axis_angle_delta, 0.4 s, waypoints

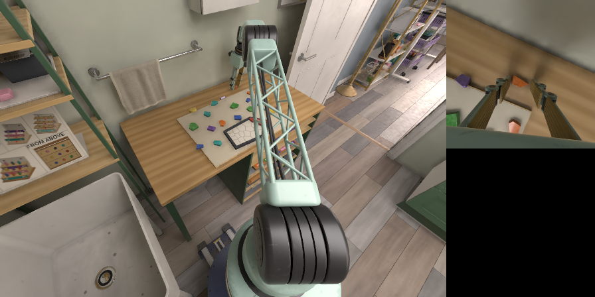R 958 -640 34, 13 3 -99, 24 -97 0, 61. Base. Camera 41 164 784, 50 -38 -77, -60 -80 0

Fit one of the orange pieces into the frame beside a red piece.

position: 0.0 0.0 0.0; rotation: -0.50 -0.85 -0.17 0.1; gripper: 3.5
base: 0.0 0.0 0.0
